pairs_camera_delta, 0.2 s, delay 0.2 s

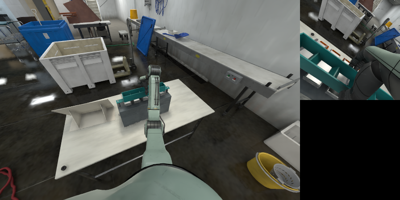R -47 -85 852, -1 71 70, -41 -64 64, 69, tips 20 11 149, 27 99 150, 5 99 150, -16 99 145. Base. Head 21 45. Camera 881, 0 -71 -71

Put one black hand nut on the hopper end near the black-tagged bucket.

position x=+0 y=+0 z=+0 grip=+10 thumb thumb_x=+0 thumb_y=-4 thumb_z=+0 index index_x=+0 index_y=+6 index_z=+0 middle middle_x=+0 middle_y=+6 middle_z=+0 ring ring_x=+0 ring_y=+6 ring_z=+0 | base forward=+0 left=+0 turn_left=+0.0 | head pan=+0.1 tilt=+0.0
